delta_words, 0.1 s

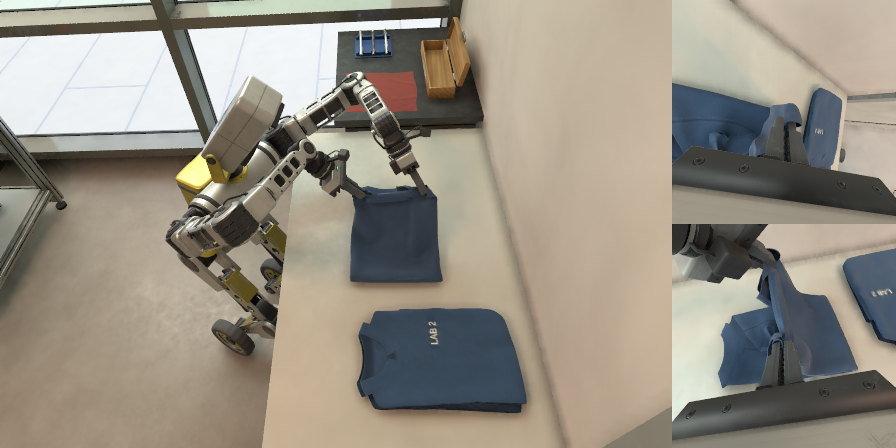R 10 959 872, 72 69 -8, -3 -9 -100, 4. L 187 956 873, 48 72 -49, -2 -55 -83, 4. Base. Camera 1959, -5 78 62, 100 6 0

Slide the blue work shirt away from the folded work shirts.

R right 1 down 21 away 20 tipaway 1 close 4 L right 2 down 21 away 21 tipaway 1 tipleft 1 close 3 B500500500
